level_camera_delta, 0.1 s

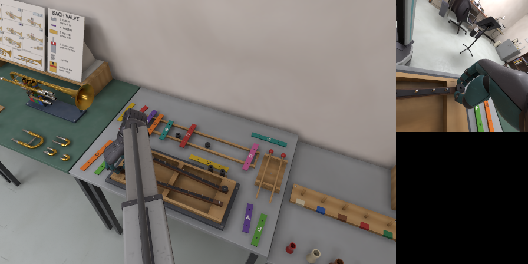R -302 935 601, 1 100 0, -81 0 -58, 18, tips 15 30 121, 23 63 122, 7 63 123, -8 30 74, -16 31 65. Base. Camera 1000, 0 76 65, 100 -1 0

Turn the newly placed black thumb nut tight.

R499500498500556500485t501514496i499497499m499491496r500499496l501499496 B500500500
